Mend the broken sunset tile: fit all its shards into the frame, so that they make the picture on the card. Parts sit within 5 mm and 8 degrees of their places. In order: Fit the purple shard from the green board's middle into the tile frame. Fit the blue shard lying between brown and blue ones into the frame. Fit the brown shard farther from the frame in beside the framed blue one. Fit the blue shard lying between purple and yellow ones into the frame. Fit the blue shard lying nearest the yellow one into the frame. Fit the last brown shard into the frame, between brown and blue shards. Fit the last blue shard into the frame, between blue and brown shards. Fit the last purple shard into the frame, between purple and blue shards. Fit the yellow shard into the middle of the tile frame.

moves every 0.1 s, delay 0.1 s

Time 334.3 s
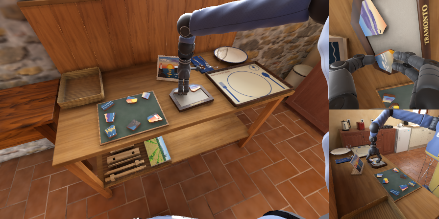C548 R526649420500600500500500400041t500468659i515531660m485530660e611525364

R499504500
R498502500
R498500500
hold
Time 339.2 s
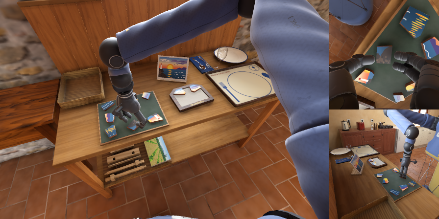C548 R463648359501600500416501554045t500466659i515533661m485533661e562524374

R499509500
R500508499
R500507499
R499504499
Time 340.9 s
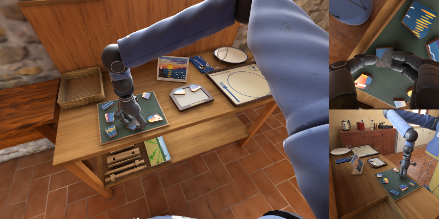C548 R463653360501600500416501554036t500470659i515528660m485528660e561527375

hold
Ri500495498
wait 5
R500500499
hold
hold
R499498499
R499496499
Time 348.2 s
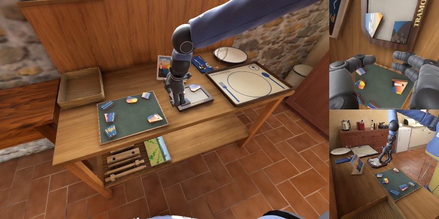C548 R505640397488592536547537420040t500468659i515530660m485530660e605504360

R444493495514492506500e472510514
R445495495509492505500e469509513
R445498495504492503500e466507512
R444499496501491501500e463507511
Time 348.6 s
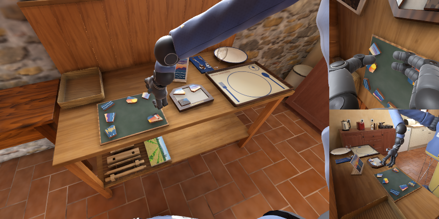C548 R481638395476584550552554434040t500468659i515530660m485530660e589506366

R444500497498491499500e460507510
R444501497495492497500e456505509
R444505497490492494500e449505508
R444508498486492490500e441507506
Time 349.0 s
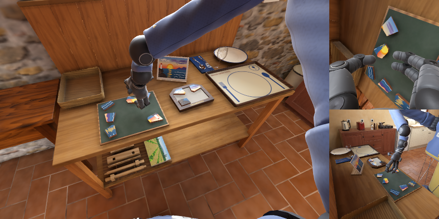C548 R456639394474587542562548438040t500468659i515530660m485530660e568507369

R443509499483492487500e432511504
R444509499482492486500e430527505
R450509498483493487500e432530502
R460511498485495488500e433525496
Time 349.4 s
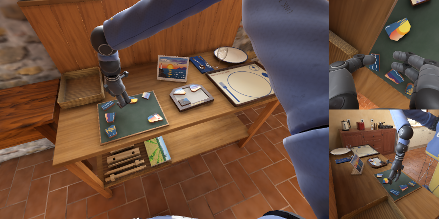C548 R433644393489598515576518438040t500468659i515530660m485530660e538515370

R472509498490496491500e445516493
R482507498494498494500
R493504498
R498501499
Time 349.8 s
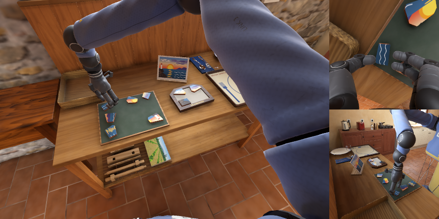C548 R422648392501600500580499440040t500468659i515530660m485530660e521520368

hold
R500498499500500500500
hold
R500499499
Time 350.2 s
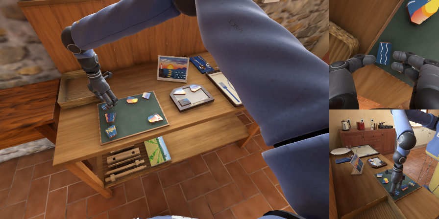C548 R422648392501600500580500440040t500468659i515530660m485530660e520520368

hold
hold
R501499500
hold
hold
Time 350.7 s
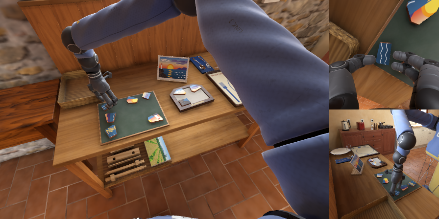C548 R423649392501600500580500440040t500468659i515530660m485530660e521520368

hold
R500503499
R500507499
R500509500500501500500
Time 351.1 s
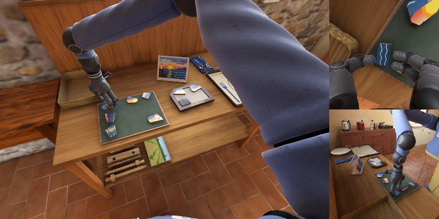C548 R423650392501600500580499440040t500468659i515530660m485530660e521522368

R500508500
R500506499
R500504499
hold
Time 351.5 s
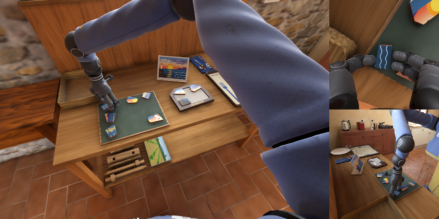C548 R423654392501600500579499439040t500468659i515530660m485530660e520524368

R500500499
Rt500504500i500496500m500496500
Rt500505500i500495500m500495500
Ri500495500m500495500
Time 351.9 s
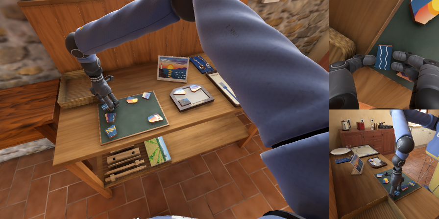C548 R423654392501600500579500439035t500471659i515528660m485528660e520524369

Rt500504500i500495500m500495500
Rt500499500i500499500m500499500
Rt500501498i500498499m500498499
Rt500503497i500497498m500497498
Rt500502498i500499499m500498499
Rt500504498i500497499m500497499
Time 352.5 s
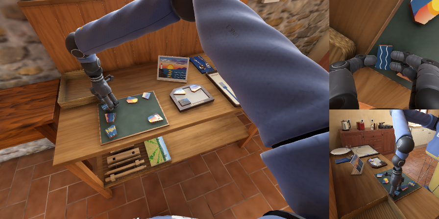C548 R423654392501600500579499439031t500471658i515525659m485525660e520524369

hold
Rt500504499
hold
hold
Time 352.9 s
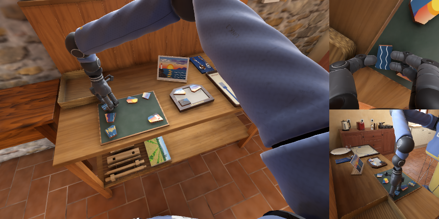C548 R423654392501600500579499439031t500471659i515525659m485525660e520524369

Rt500505498i500497499m500496499
hold
R499499499t500506497i500496499m500495498
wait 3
R500498499
R500495499
